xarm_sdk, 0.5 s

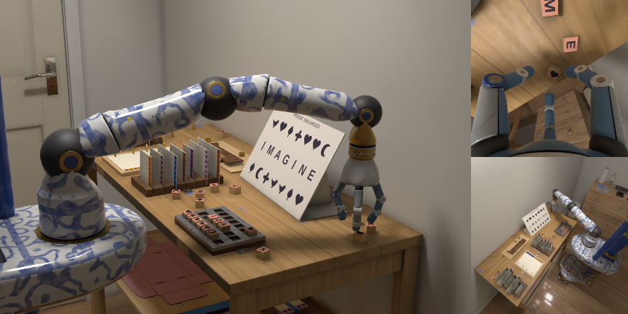R 652 -230 54, -2 0 -100, 36 -93 -1, 56, tips 0 -36 147, 31 18 147, -31 18 146. Base. Camera -287 -1390 679, 45 84 -31, 88 -47 0
arm.set_servo_cartesian([651.8, -230.0, 54.4, -179.4, 1.0, 21.0])
arm.set_gripper_position(336)
arm.move_thumb(0.0, -36.2, 146.6)
arm.move_index(30.9, 18.2, 146.6)
arm.move_middle(-31.3, 18.4, 146.4)
base.move(0.0, 0.0, 0.0)

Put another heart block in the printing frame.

arm.set_servo_cartesian([655.1, -232.8, 48.6, -179.7, 0.8, 19.9])
arm.set_gripper_position(335)
arm.move_thumb(0.0, -36.3, 146.6)
arm.move_index(30.2, 17.6, 146.5)
arm.move_middle(-31.4, 18.4, 146.3)
